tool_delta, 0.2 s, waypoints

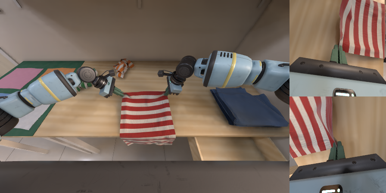R 129 438 373, -21 97 14, 0 -14 99, 2. L -136 442 371, 62 78 10, -1 13 -99, 2. Base. Head 0 52. Camera 1305, 0 78 62, 100 0 0

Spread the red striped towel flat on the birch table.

R500501501500500500501 L500499501500500500501 B553500499
